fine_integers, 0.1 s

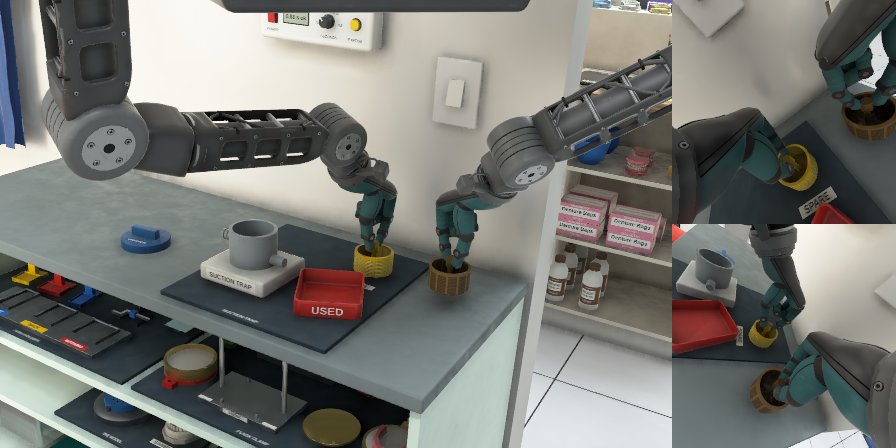R 188 -258 939, 1 0 -100, 100 9 1, 2, tips 16 35 124, 16 58 125, 6 45 63, -10 43 56. L 300 -176 926, 0 0 -100, -57 82 0, 1, tips 15 -35 124, 16 -59 125, 6 -44 70, -10 -40 62. Base. Camera -750 298 1422, 86 -33 -38, -34 -94 4
18787,-25787,93857,21159,23115,30,170,1571,3486,12439,1592,5833,12548,626,4479,6292,-1022,4282,5575,30025,-17627,92581,9361,-29946,-54,124,1528,-3510,12405,1641,-5890,12531,645,-4379,7047,-1007,-4011,6213,0,0,0

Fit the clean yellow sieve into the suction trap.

18795,-25786,93867,21159,23114,30,0,1707,4666,12064,1773,4668,12156,618,4492,6346,-1019,4204,5657,30025,-17627,94781,9364,-29947,-53,0,1614,-4611,12056,1797,-4762,12155,645,-4379,6747,-1007,-4011,5913,-9,-7,1
